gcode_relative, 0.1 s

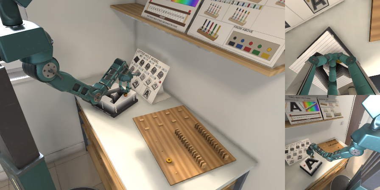R 630 46 957, 2 1 -100, -96 -28 -2, 0, tips 0 -7 153, 7 4 153, -7 4 153. Base. Camera -273 -758 1713, 67 49 -55, 60 -80 1

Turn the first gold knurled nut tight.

G91 G1 X-0.2 Y-0.1 Z5.6
